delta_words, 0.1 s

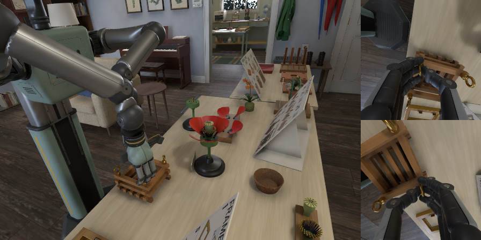R -162 498 529, 0 100 1, 67 1 -75, 0, tips 0 -5 144, 23 3 146, 0 10 147, -23 2 146. L -209 498 694, 0 100 0, 96 0 -29, 0, tips 0 7 144, 23 -3 145, 0 -7 146, -23 -1 145. Base. Camera 607, -3 48 88, 100 7 0

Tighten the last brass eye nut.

R right 0 cw 6 open 1t500503499i500500500m500496499 L left 1 tipaway 0t500494498i500501500m500505498r500501500 B500500500
